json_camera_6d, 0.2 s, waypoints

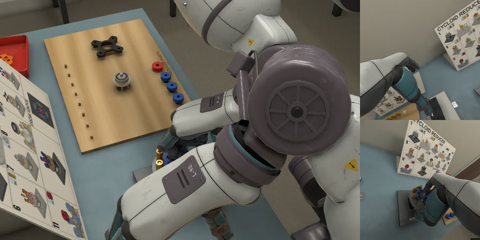R 27 77 828, -6 69 72, -98 -19 10, 5, tips 24 40 133, 27 76 134, 9 54 79. L -15 152 539, -1 70 71, 93 -26 27, 119, tips 22 14 152, 30 -130 154, 6 -130 154. Camera 1538, 1 -70 -72
{"right": {"position": [0.027, 0.077, 0.828], "rotation": [-0.207, 0.697, -0.687, -0.976, -0.191, 0.100], "gripper": 0.005, "thumb": [0.024, 0.040, 0.133], "index": [0.027, 0.076, 0.134], "middle": [0.009, 0.054, 0.079]}, "left": {"position": [-0.015, 0.152, 0.539], "rotation": [-0.374, -0.665, 0.646, 0.927, -0.263, 0.267], "gripper": 0.119, "thumb": [0.022, 0.014, 0.152], "index": [0.030, -0.130, 0.154], "middle": [0.006, -0.130, 0.154]}}

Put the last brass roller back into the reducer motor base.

{"right": {"position": [0.026, 0.075, 0.826], "rotation": [-0.207, 0.697, -0.687, -0.976, -0.191, 0.101], "gripper": 0.004, "thumb": [0.024, 0.041, 0.133], "index": [0.026, 0.076, 0.135], "middle": [0.009, 0.054, 0.079]}, "left": {"position": [-0.015, 0.152, 0.539], "rotation": [-0.374, -0.664, 0.647, 0.927, -0.263, 0.266], "gripper": 0.119, "thumb": [0.022, 0.014, 0.152], "index": [0.030, -0.130, 0.154], "middle": [0.006, -0.130, 0.154]}}
